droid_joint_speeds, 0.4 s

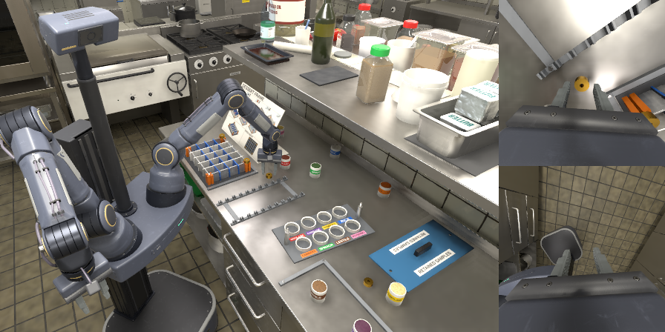R joints 57 -14 21 116 -12 65 -14, 259 -396 250, 1 0 -100, -30 -95 0, 44. L joints 19 40 -42 93 18 39 -135, 357 544 31, -1 3 -100, -96 -28 0, 44. Torso joints 580. Base. Camera 806 -676 1009, -33 74 -59, 91 41 0

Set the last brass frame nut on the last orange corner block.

[0.00, 0.00, 0.00, 0.00, 0.00, 0.00, 0.00, 0.60, 0.06, -0.01, 0.05, -0.03, 0.03, 0.04, -0.06, 0.60, 0.000, 0.000, 0.000, 0.000]
